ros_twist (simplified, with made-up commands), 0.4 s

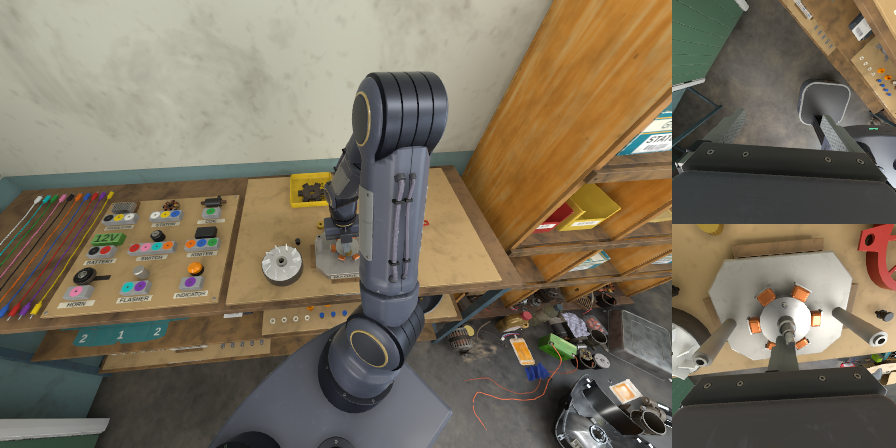R 307 -351 93, -12 0 -99, -60 -80 8, 0. L 326 442 326, 0 0 -100, 0 -100 0, 110. Base. Head -43 52. Camera 28 -48 739, 45 -42 -79, -68 -73 0

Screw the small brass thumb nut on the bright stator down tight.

right_twist: {linear: {x: -0.052, y: 0.016, z: -0.001}, angular: {x: 0.15, y: -0.54, z: -0.03}}
right_gripper: {position: 0.000}
left_twist: {linear: {x: -0.002, y: -0.003, z: 0.002}, angular: {x: 0.00, y: 0.00, z: 0.00}}
left_gripper: {position: 0.110}
cmd_vel: {linear: {x: 0.001, y: 0.000}, angular: {z: 0.000}}
head: {pan: 0.00, tilt: 0.00}
